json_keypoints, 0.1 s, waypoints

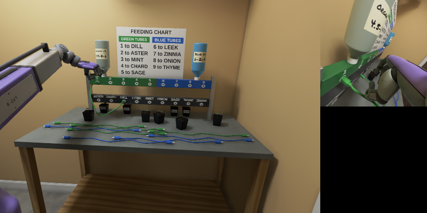R 756 253 266, 39 -10 -92, 53 -79 31, 9, tips 18 28 104, 18 68 105, 6 36 87, -8 31 78, -18 32 70. Base. Camera -4 -509 402, 87 40 -28, 42 -91 3
{"arm": {"points": [709.5, 265.4, 376.1, 748.4, 264.6, 261.6, 764.0, 241.4, 270.9], "thumb": [17.5, 27.6, 104.4], "index": [17.9, 67.5, 105.0], "middle": [6.1, 36.5, 86.6], "ring": [-8.4, 31.0, 77.6], "little": [-18.5, 31.8, 70.5]}, "base": [0.0, 0.0, 0.000]}

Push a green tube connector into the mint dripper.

{"arm": {"points": [716.4, 122.1, 352.6, 744.5, 145.3, 237.4, 766.9, 129.2, 243.0], "thumb": [17.5, 27.7, 104.4], "index": [17.9, 67.4, 104.9], "middle": [6.0, 36.2, 86.0], "ring": [-8.4, 30.7, 77.2], "little": [-17.7, 32.0, 71.1]}, "base": [-0.2, 0.4, 0.000]}
